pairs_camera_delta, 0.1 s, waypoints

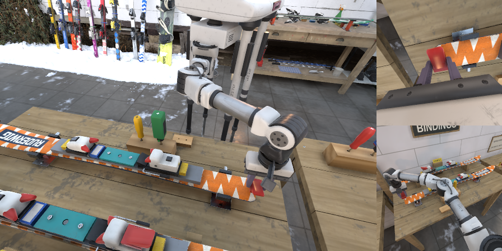R 209 180 531, -3 74 67, -98 -16 14, 35. Base. Camera 604, 3 -74 -67

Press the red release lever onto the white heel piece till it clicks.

position x=-32 y=-17 z=-2 rotation rx=+0.8 ry=-8.4 rz=-7.5 grip=-35 | base forward=+0 left=+0 turn_left=+0.0
